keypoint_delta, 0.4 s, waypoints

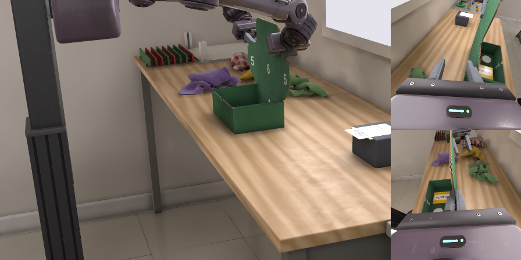R 216 363 1770, -20 46 87, 97 0 22, 3. L 200 387 2024, 40 45 -80, -89 -1 -45, 50. Base. Camera 585, -2 31 95, 100 7 0

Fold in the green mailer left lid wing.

R497507507504501502495501500 L493522505493502497508501504 B500500500
